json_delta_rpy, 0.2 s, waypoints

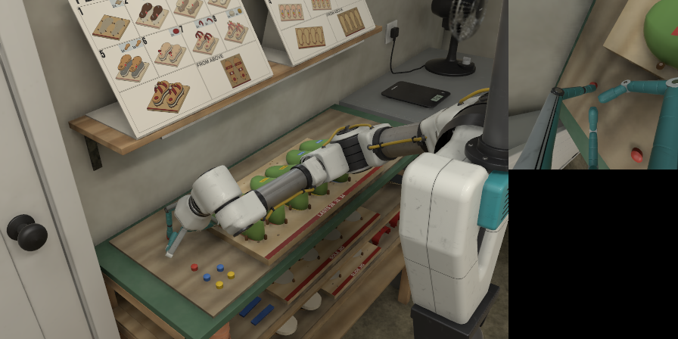R 665 78 22, 65 1 -76, -76 -1 -65, 9, tips 0 0 200, 14 8 146, -14 8 146. Base. Camera -147 606 785, 59 -61 -53, -74 -67 -5

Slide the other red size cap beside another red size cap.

{"arm": {"position": {"x": -49.4, "y": -0.9, "z": -4.2}, "rotation": {"roll": -0.2, "pitch": 0.4, "yaw": -3.0}, "grip": 0.07, "thumb": {"thumb_x": 0.0, "thumb_y": 5.6, "thumb_z": -1.9}, "index": {"index_x": 0.0, "index_y": 0.1, "index_z": -0.1}, "middle": {"middle_x": -0.3, "middle_y": 0.3, "middle_z": 0.4}}, "base": {"forward": -0.1, "left": 0.4, "turn_left": 0.0}}
